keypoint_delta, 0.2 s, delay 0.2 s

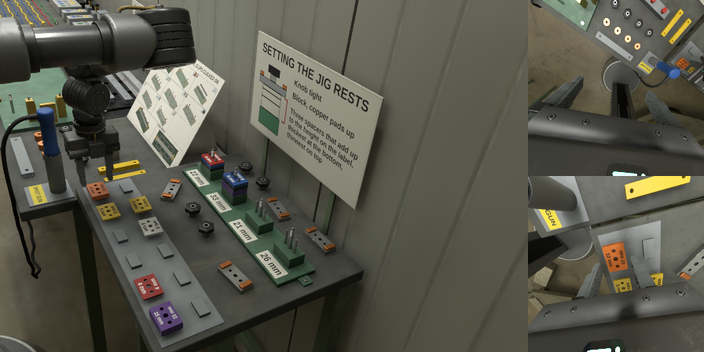R -337 626 923, 0 100 0, 85 0 53, 50. L -631 334 1095, 0 100 0, 79 0 -61, 110. Base. Camera 683, 5 53 84, 100 -10 0

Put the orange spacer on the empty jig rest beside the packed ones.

R501511499499499501499500501 L501500499 B500500500
